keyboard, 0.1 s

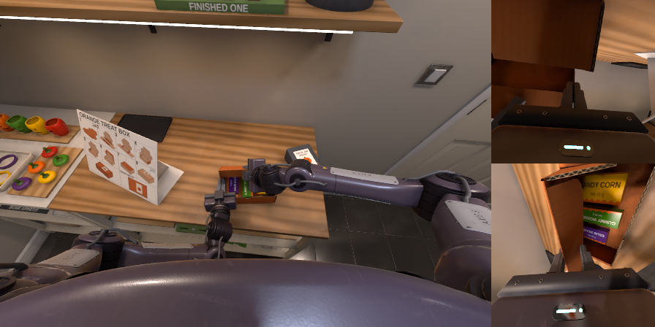R 3 609 370, -36 74 57, 2 62 -79, 27. L -97 660 352, -7 24 97, -100 4 -8, 2. Base. Head 0 56. Camera 772, 0 83 56, 100 0 0

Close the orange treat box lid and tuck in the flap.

R> x2 L> z12
